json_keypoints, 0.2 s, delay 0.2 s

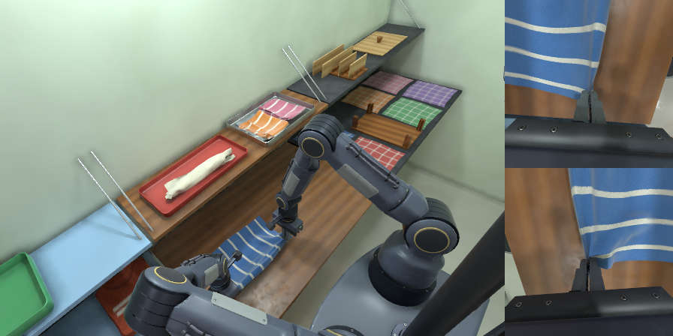R 449 -125 53, 0 7 -100, 100 0 0, 3. L 451 181 62, 0 -7 -100, -100 0 0, 2. Base. Camera 53 343 1013, 55 -48 -69, -72 -69 -10
{"right": {"points": [448.3, -133.6, 172.9, 437.3, -125.3, 53.1, 460.2, -125.3, 53.2]}, "left": {"points": [450.7, 188.9, 181.7, 439.6, 180.5, 62.0, 462.1, 180.6, 62.0]}, "base": [0.0, 0.0, 0.000]}

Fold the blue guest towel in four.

{"right": {"points": [419.8, -135.0, 200.2, 409.7, -126.8, 80.5, 430.0, -126.8, 80.5]}, "left": {"points": [421.1, 188.9, 207.2, 409.9, 180.6, 87.5, 432.0, 180.7, 87.5]}, "base": [0.0, 0.1, 0.000]}
